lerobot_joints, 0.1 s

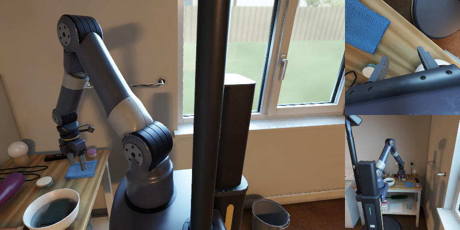R joints 39 42 100 0 40 -91, 364 -248 875, -4 3 -100, -79 61 5, 67. Torso joints 538. Camera 49 490 1378, -11 -92 -37, -99 12 -1
{"j1.pos": 39.2, "j2.pos": 42.1, "j3.pos": 100.3, "j4.pos": -0.1, "j5.pos": 40.3, "j6.pos": -91.5, "grip.pos": 61, "t1.pos": 537.7}

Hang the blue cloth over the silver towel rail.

{"j1.pos": 44.6, "j2.pos": 46.3, "j3.pos": 95.6, "j4.pos": -0.7, "j5.pos": 40.9, "j6.pos": -92.9, "grip.pos": 61, "t1.pos": 537.7}
